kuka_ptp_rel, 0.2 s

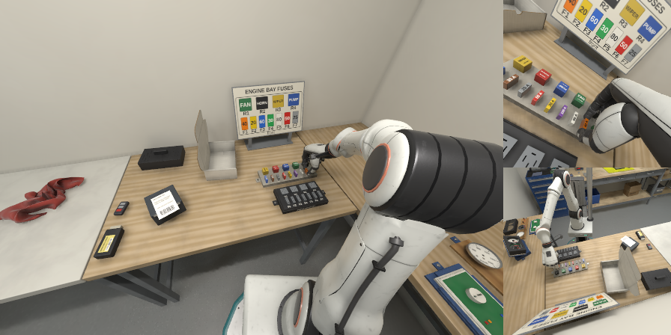R joints 20 11 112 31 36 -73, 628 -105 46, 0 0 -100, 97 25 0, 6, tips 22 51 176, 22 95 178, 9 62 96, -14 57 86, -30 57 78. Torso joints 430. Base. Camera 24 158 641, 72 2 -69, 3 -100 0

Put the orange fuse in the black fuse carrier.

PTP_REL {A1 0.00, A2 -0.05, A3 -0.02, A4 -0.09, A5 0.07, A6 0.07}
GRIP(0.0)
SET_middle({middle_x 0.0, middle_y 0.0, middle_z -1.9})
SET_ring({ring_x 0.1, ring_y 0.3, ring_z -1.8})
SET_little({little_x -0.5, little_y 0.5, little_z -1.5})
